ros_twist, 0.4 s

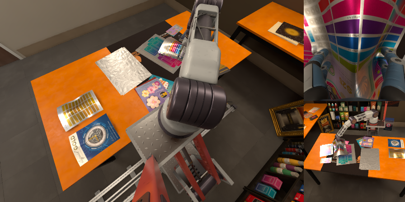R 678 -575 16, 1 0 -100, 38 -92 0, 126, tips 18 -71 146, 18 73 145, -18 73 146, -18 -73 145. Base. Camera 190 156 725, 32 -23 -92, -59 -81 0

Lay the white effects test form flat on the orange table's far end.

twist: {linear: {x: 0.000, y: 0.000, z: 0.000}, angular: {x: 0.00, y: 0.00, z: 0.00}}
gripper: {position: 0.120}
thumb: {thumb_x: 0.000, thumb_y: 0.007, thumb_z: -0.001}
index: {index_x: 0.000, index_y: -0.008, index_z: 0.000}
middle: {middle_x: 0.000, middle_y: -0.012, middle_z: 0.002}
ring: {ring_x: 0.000, ring_y: 0.011, ring_z: 0.003}
cmd_vel: {linear: {x: 0.000, y: 0.000}, angular: {z: 0.000}}
